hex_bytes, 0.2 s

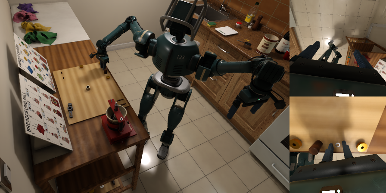R -239 967 1263, 1 100 1, -68 0 73, 29. L 454 557 503, 0 100 0, -95 0 -32, 110. Base. Camera 989, 7 71 71, 99 -10 0

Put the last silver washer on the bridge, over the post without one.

800800800800800800BCD800800800800800800000800800800
